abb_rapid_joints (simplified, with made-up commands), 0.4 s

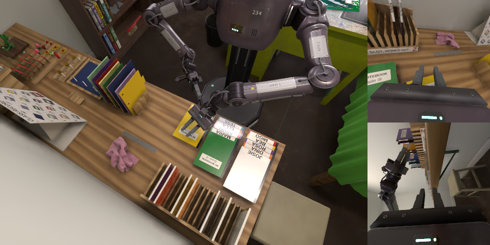R joints 14 66 -94 114 56 18 -49, 363 -133 7, 78 62 0, 0 1 -100, 20. L joints 85 23 -100 93 -26 -30 -61, 621 -92 113, 67 -49 -57, -47 -86 18, 24. Torso joints 623. Base. Camera 929 99 950, -37 -23 -90, -40 92 -8
T_ROB_R: MoveAbsJ [14.0,66.4,-94.2,114.2,55.8,17.8,-49.4], v10, fine, tool0;
T_ROB_R: g_MoveTo 19.6;
T_ROB_L: MoveAbsJ [85.3,23.1,-99.9,93.0,-25.8,-30.3,-61.1], v10, fine, tool0;
T_ROB_L: g_MoveTo 24.3;
Set_torso [623.1];
Set_base [0.0,0.0,0.0];

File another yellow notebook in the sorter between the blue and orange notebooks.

T_ROB_L: MoveAbsJ [82.7,26.0,-98.9,96.8,-30.8,-16.0,-60.9], v300, fine, tool0;
Set_base [0.0,0.1,0.0];
